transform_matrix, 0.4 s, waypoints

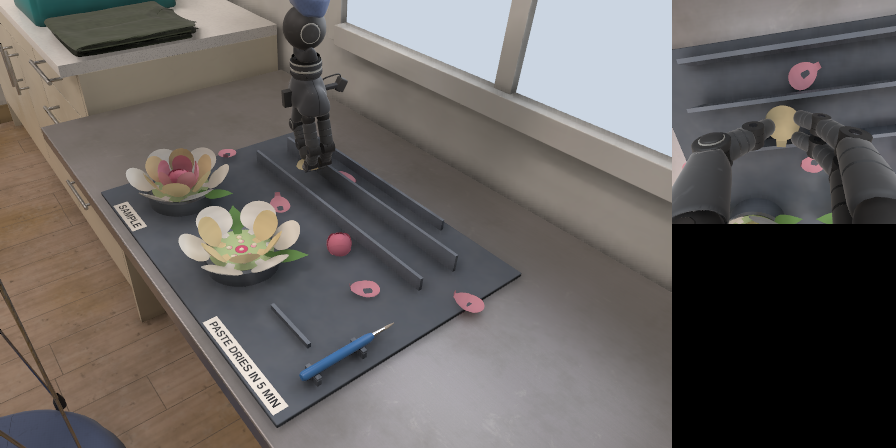R 689 -342 69, 4 -1 -100, -53 -85 -1, 22, tips 0 -23 176, 15 22 178, -15 21 177. Base. Camera -132 -900 634, 69 41 -60, 53 -85 3
matrix: 0.850 -0.526 0.042 0.689 -0.526 -0.851 -0.013 -0.342 0.042 -0.011 -0.999 0.069; gripper: 0.022; thumb: 0.000 -0.023 0.176; index: 0.015 0.022 0.178; middle: -0.015 0.021 0.177
base: 0.000 0.000 0.000

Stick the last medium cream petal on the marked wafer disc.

matrix: 0.850 -0.525 0.038 0.686 -0.525 -0.851 -0.014 -0.342 0.040 -0.008 -0.999 0.092; gripper: 0.007; thumb: 0.000 -0.020 0.175; index: 0.015 0.019 0.177; middle: -0.015 0.021 0.178
